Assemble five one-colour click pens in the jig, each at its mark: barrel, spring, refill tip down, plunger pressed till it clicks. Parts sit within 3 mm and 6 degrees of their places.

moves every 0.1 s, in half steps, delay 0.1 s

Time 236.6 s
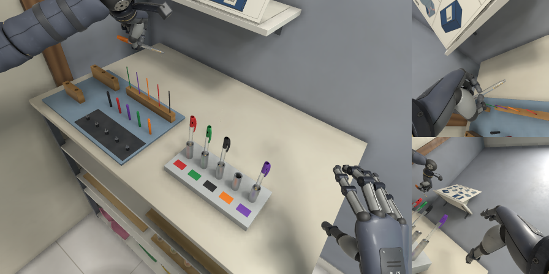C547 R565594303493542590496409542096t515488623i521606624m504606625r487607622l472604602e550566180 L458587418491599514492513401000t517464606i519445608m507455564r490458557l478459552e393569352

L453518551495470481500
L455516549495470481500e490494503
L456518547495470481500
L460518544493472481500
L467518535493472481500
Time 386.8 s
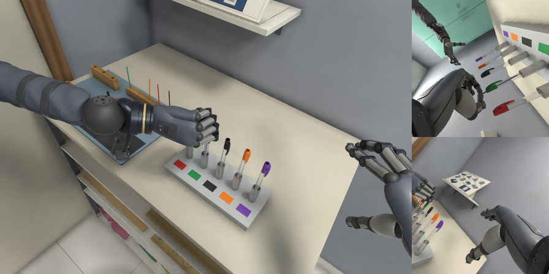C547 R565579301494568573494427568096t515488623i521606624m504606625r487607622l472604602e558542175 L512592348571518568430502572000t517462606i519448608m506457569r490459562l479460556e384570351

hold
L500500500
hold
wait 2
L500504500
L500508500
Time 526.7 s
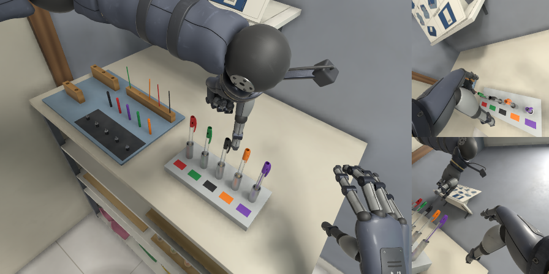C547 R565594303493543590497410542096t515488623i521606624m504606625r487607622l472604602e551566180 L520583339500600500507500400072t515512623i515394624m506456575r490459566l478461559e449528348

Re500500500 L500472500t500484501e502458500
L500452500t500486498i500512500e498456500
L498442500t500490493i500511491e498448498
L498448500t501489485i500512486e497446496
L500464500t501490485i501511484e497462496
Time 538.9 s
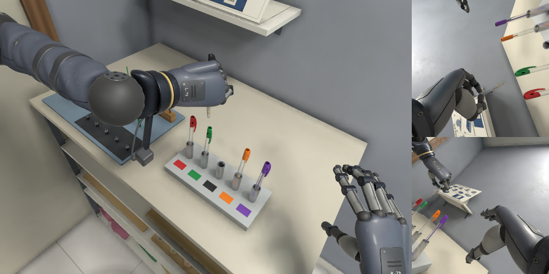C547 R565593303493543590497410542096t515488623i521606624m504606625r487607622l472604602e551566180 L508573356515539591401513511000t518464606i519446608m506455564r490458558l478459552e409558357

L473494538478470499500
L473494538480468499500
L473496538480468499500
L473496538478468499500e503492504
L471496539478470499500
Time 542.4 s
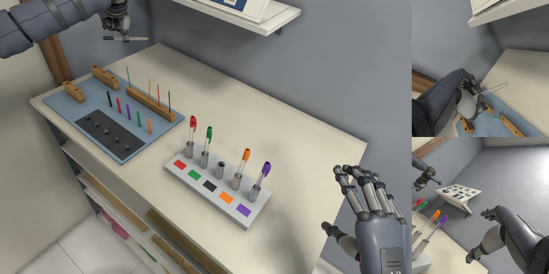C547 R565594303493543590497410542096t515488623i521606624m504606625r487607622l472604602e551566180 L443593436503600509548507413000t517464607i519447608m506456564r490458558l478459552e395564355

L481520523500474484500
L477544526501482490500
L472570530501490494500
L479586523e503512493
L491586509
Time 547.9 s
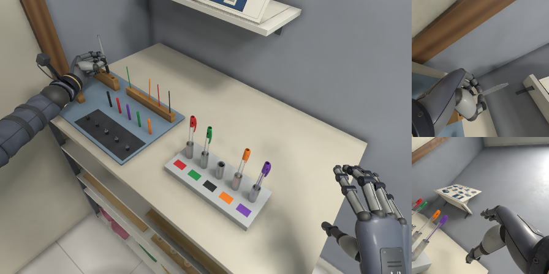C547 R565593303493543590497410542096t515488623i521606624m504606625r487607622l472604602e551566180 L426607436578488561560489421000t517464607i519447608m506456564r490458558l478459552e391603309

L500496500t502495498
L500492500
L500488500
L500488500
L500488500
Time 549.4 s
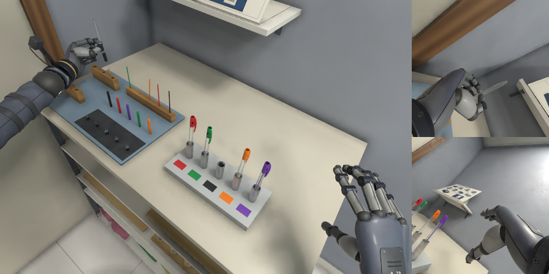C547 R565593303493543590497410542096t515488623i521606624m504606625r487607622l472604602e551566180 L426596436578488561560489421000t518464607i519447608m506456564r490458558l478459552e384601310

hold
L502496502497500505500
L503494504493500509500
L505490505488500516500
L511488506483500523500e433464536
L514484510480500527500e423448552
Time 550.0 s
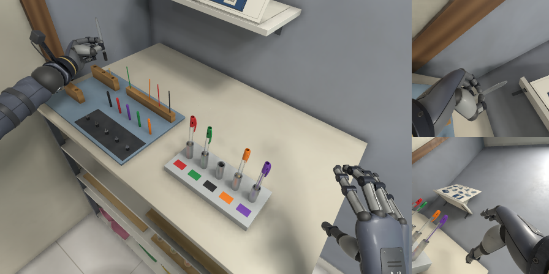C547 R565594303493543590497410542096t515488623i521606624m504606625r487607622l472604602e551566180 L427595436579496561561489421000t518464607i519447608m506456564r490458558l478459552e379599313

L516486510478502530500e428438561
L519486507478502530500e443436563
L521486505476500532500
L521486503476500532500
L518488501476500532500
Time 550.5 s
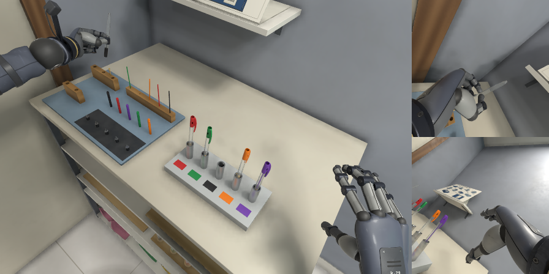C547 R565594303493543590497410542096t515488623i521606624m504606625r487607622l472604602e551566180 L432593438576529559563490423000t518464607i519447608m506456564r490458558l478459552e363584328

L518490499476502532500
L518490497476502532500
L519490495476500530500
L521492495476500530500
L523494493476500530500
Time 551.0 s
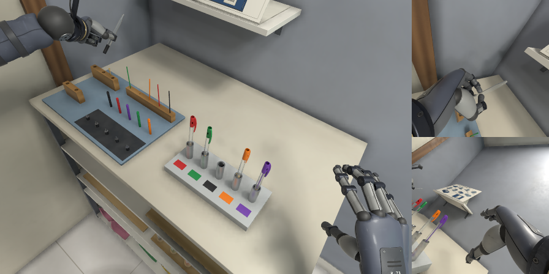C547 R565593303493543590497410542096t515488623i521606624m504606625r487607622l472604602e551566180 L436592438563561549566493425000t518464607i519447608m506456564r490458558l478459552e365574340

L523494493476500532500e544476538
L525494490476500532500
L525492490476500530500
L527494488476500530500
L527494488476500532500
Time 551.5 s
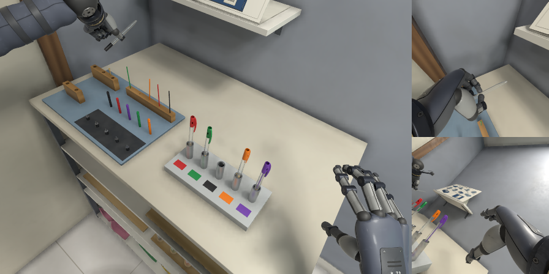C547 R565594303493543590497410543096t515488623i521606624m504606625r487607622l472604602e551566180 L441591434542585533567495426000t518464607i519447608m506456564r490458558l478459552e378569350

L530494485476500532500
L532492483478502530500
L530490481484508527500
L525492480492514525500
L523492478497522523500
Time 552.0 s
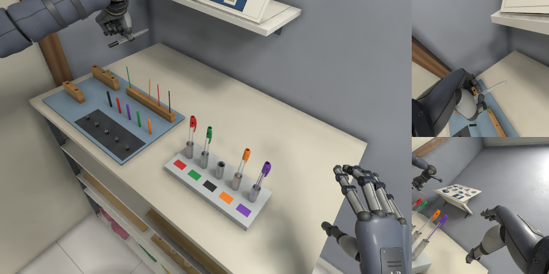C547 R565594303493543590497410543096t515488623i521606624m504606625r487607622l472604602e551566180 L448590430516598514566500425000t518464607i519447608m506456564r490458558l478459552e395563356

L523492476499528518500
L524490474501530518500
L528488470503530518500
L530486467501530518500e497490505
L529488465501530518500
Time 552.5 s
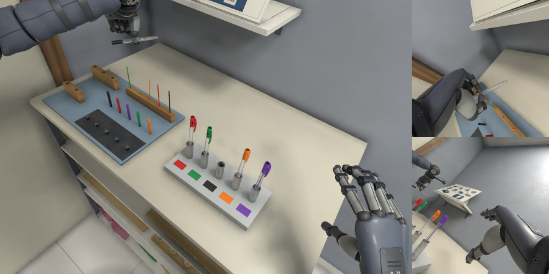C547 R565594303493543590497410542096t515488623i521606624m504606625r487607622l472604602e551566180 L454587423501599512545510411000t518464607i519447608m506456564r490458558l478459552e397562356

L530488467501530518500
L530488467501530518500
L530486467501530518500t500496497
L529488465501530518500
L529488465500530516500
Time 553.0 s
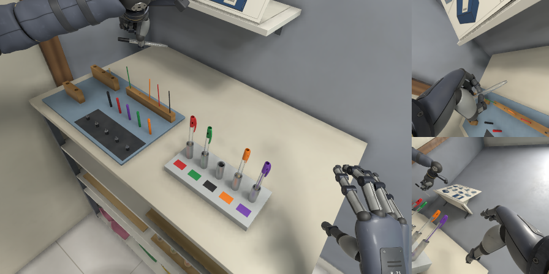C547 R565594303493543590497410542096t515488623i521606624m504606625r487607622l472604602e551566180 L462584414487598515516517403000t518464607i519447608m506456564r490458558l478459552e397560357

L529488465500528516500
L527486466503528518500
L527486466503530518500
L529488465501530518500
L530490467501530518500
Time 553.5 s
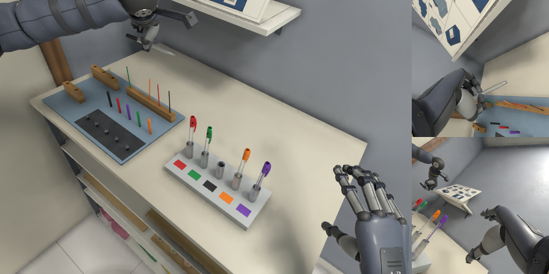C547 R565594303493543590497410542096t515488623i521606624m504606625r487607622l472604602e551566180 L469580405476595522487519403000t518464606i519447608m506456564r490458558l478459552e399558358

L528488468501528518500e511484506
L527488466501528518500
L527488466500528516500
L527490466500528516500
L528490468501530518500
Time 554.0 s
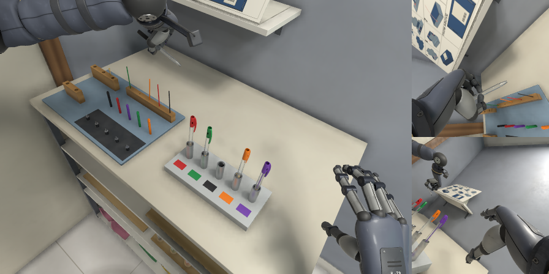C547 R565594303493543590497410542096t515488623i521606624m504606625r487607622l472604602e551566180 L476577396467589530458515410000t518464606i519447608m506456564r490458558l478459552e403555359

L526492468501530518500
L526492468501528518500
L526492468502528516500
L524494468500528516500
L524496468500528516500
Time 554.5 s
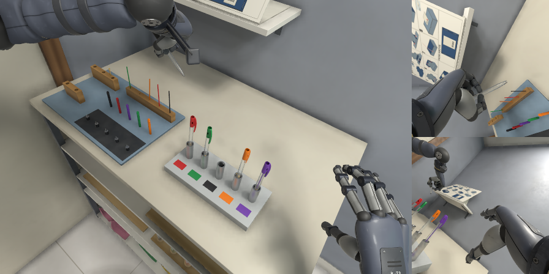C547 R565594303493543590497410542096t515488623i521606624m504606625r487607622l472604602e551566180 L483575388462583541434507425000t518464606i519447608m506456564r490458558l478459552e407553360

L524494468506526513500
L524494468509526509500
L521496467513524506500t500496499i500505497
L521498467514524502500e500494502
L521500467516524500500
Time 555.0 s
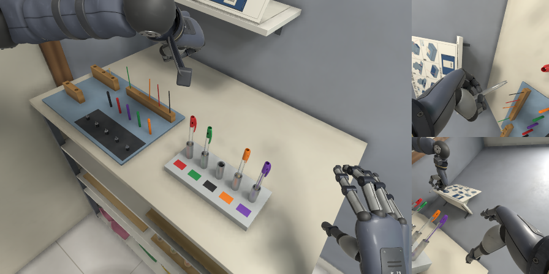C547 R565594303493543590497410542096t515488623i521606624m504606625r487607622l472604602e551566180 L490573379466575557416504446000t517464606i519447608m506456564r490458558l478459552e410551360

L520498469516522500500
L522500469516522502500
L522500470516524502500
L520502471516524502500
L518502471516522500500
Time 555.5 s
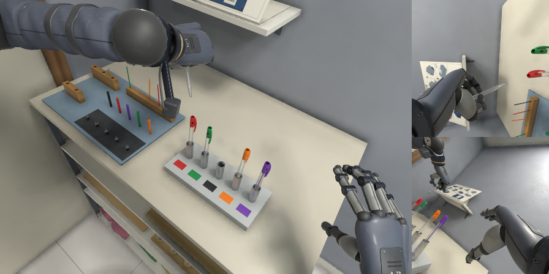C547 R565594303493543590497410542096t515488623i521606624m504606625r487607622l472604602e551566180 L496572372479566572407510464000t517464607i519447608m506456564r490458558l478459552e410552360

L518502471514522500500
L518504471514522500500
L520504471516522502500
L520504471516522502500
L518504471516522500500
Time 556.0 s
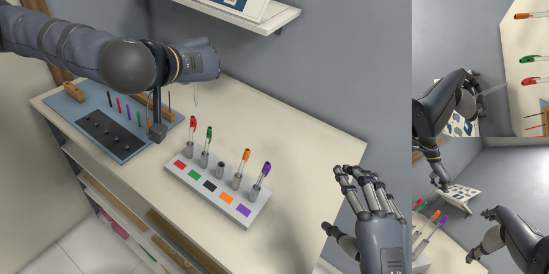C547 R565594303493543590497410542096t515488623i521606624m504606625r487607622l472604602e551566180 L502573364496552585402513488000t517464607i519447608m506456564r490458558l478459552e411553359

L516504473516522500500
L517504475514522500500e498494502
L519504475514522502500
L518502473516522502500
L518502473516522500500
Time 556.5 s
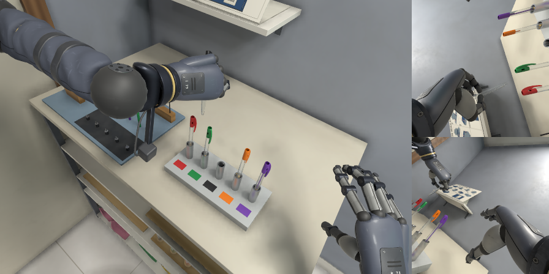C547 R565594303493543590497410542096t515488623i521606624m504606625r487607622l472604602e551566180 L507573357512541590401513507000t517464607i519447608m506456564r490458558l478459552e410553359

L517502475514522500500
L515504478514520502500
L510502486508514501500
hold
hold
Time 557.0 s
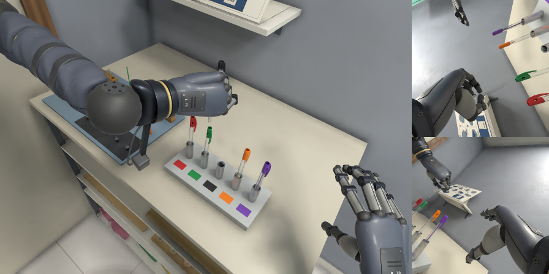C547 R565594303493543590497410542096t515488623i521606624m504606625r487607622l472604602e551566180 L512574351529530591404510527000t517464607i519447608m506456564r490458558l478459552e410553360

hold
L506500489506508499500
L513502480514516500500
L517504475516522502500
L517504475514522502500
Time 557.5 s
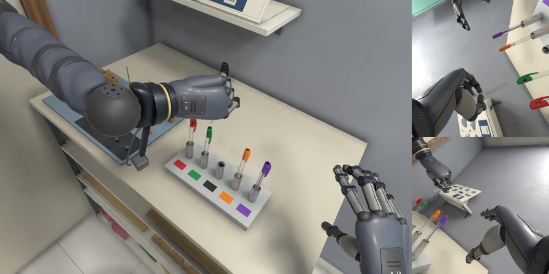C547 R565594303493543590497410542096t515488623i521606624m504606625r487607622l472604602e551566180 L514574349534525591406509533000t517464607i519447608m506456564r490458558l478459552e410553359

L515506480514522500500e500490502
L513506482514522500500
L512510484514522500500
L510518484512522500500
L508548487505522495500
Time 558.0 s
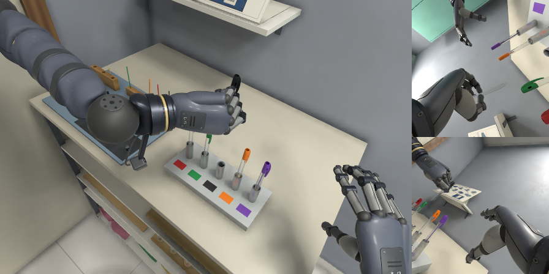C547 R565594303493543590497410542096t515488623i521606624m504606625r487607622l472604602e551566180 L519575343552514585415502552000t517464607i519447608m506456564r490458558l478459552e409551360

L508576487497522492500
L503588492491522493500e475550481
L500582498491520493500e475542481
L498564500493514495500e480534485
L498542498495510497500
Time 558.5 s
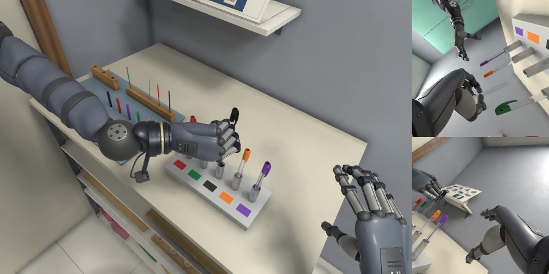C547 R565593303493543590497410543096t515488623i521606624m504606625r487607622l472604602e551566180 L521593340568512573426508567000t517464607i519447608m506456564r490458558l478459552e403561357

L498518498
hold
L500500500
hold
hold
L500502502501500496500
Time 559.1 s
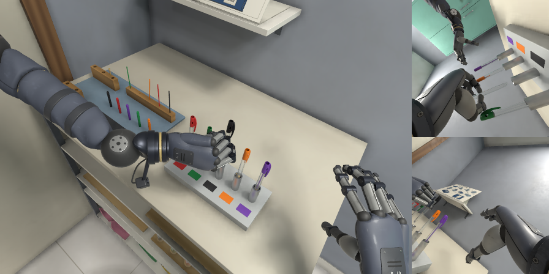C547 R565594303493543590497410542096t515488623i521606624m504606625r487607622l472604602e551566180 L521599340571512569430510570000t517464607i519447608m506456564r490458558l478459552e401565355

L502510502503500493500
L500528500503500493500
L500542500501500496500
L500546500
L500540500
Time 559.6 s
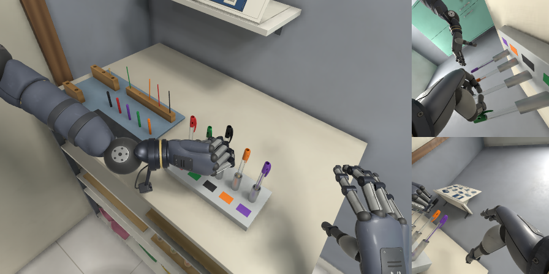C547 R565594303493543590497410542096t515488623i521606624m504606625r487607622l472604602e551566180 L521605340571508570430512570000t517464607i519447608m506456564r490458558l478459552e402571351

L500530502
L502522500500500502500t501497499i501504497e510502499
L502510500t500499500i500501499
Lt500501500i500499500
Lt500502500i500498500
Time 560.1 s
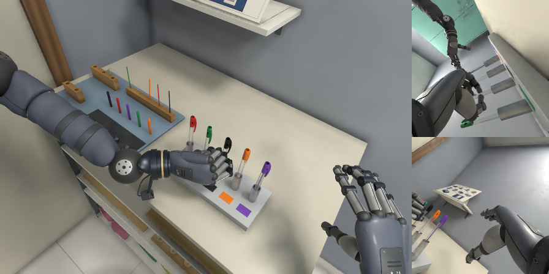C547 R565594303493543590497410542096t515488623i521606624m504606625r487607622l472604602e551566180 L521611340572508569430512571000t517465607i519446608m506456564r490458558l478459552e403572350

Lt500504500i500497500
Lt500505500i499496500
Li499493500m500501505r500500502l500502502
L500500500t501500500m500500506l500502503
Lm500500506r500501506l500501502
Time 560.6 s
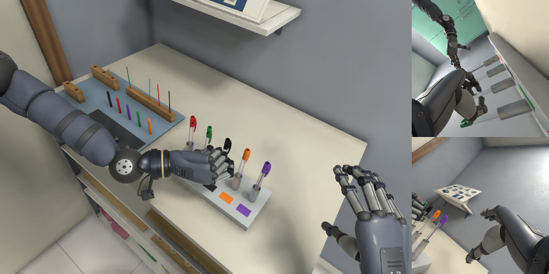C547 R565594303493543590497410542096t515488623i521606624m504606625r487607622l472604602e551566180 L521611340571508570430512570006t517470607i518441608m506456565r490458558l478459553e403572350

Lm500500505l500500502
Lm500500502r500501505
Lm500500502r500500502l500500502
Lm500500502r500500502
Ll501500502
hold
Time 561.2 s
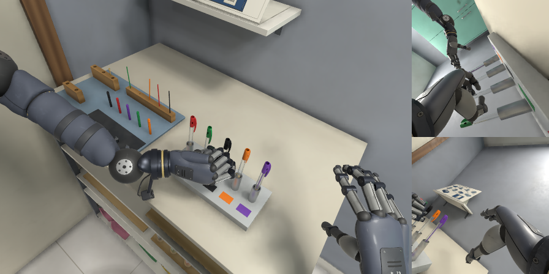C547 R565594303493543590497410542096t515488623i521606624m504606625r487607622l472604602e551566180 L521611340571508570430512570007t518469607i518437608m506456573r490460566l478460557e403572350

L498500498l500500502
L491500491
L481498483l500500501
L469494470
L462482463
L474452474
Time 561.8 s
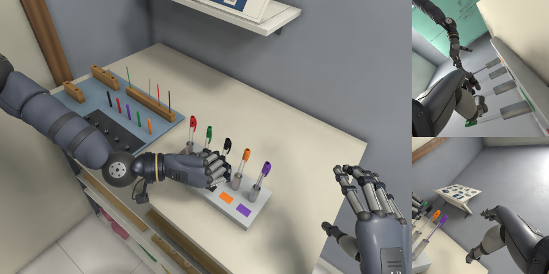C547 R565594303493543590497410542096t515488623i521606624m504606625r487607622l472604602e551566180 L518610337571508569430512571007t518469607i518437608m506456574r490460566l478460559e400573350

L490422489e487464522
L500414500e496456527
L502426502e497462523
L500448500
L500464500500500500500
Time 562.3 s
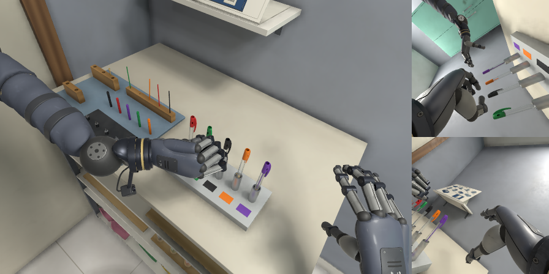C547 R565594303493543590497410542096t515488623i521606624m504606625r487607622l472604602e551566180 L514593333571508569430511571007t518469607i518437608m506456574r490460566l478460559e396565355

L500482500
L500494500
hold
hold
L490502512498498500500
L479502525498496502500
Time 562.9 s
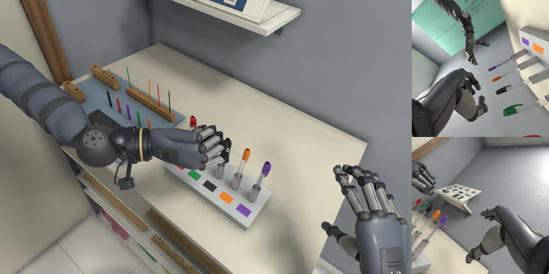C547 R565594303493543590497410542096t515488623i521606624m504606625r487607622l472604602e551566180 L514588333571509569430511571007t518469607i518437608m506456574r490460566l478460559e396563356

L464504542496494503500
L452508558497490505500e446478506
L439510570495488505500e438470505
L435508578495486505500
L433510581495486507500
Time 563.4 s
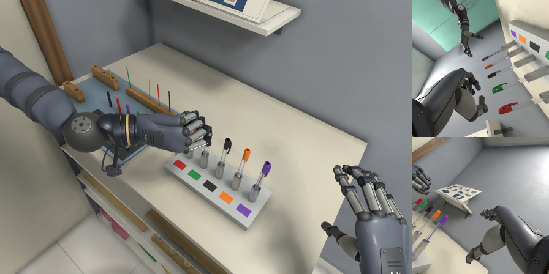C547 R565594303493543590497410542096t515488623i521606624m504606625r487607622l472604602e551566180 L504590346566513574425511565007t518469607i518437608m506456574r490460566l478460559e385558357

L431510581495488507500
L431510581493486505500e436468489
L431514581493486505500e442468488
L433514581495486507500e448470487
L433516581495486507500e454474487
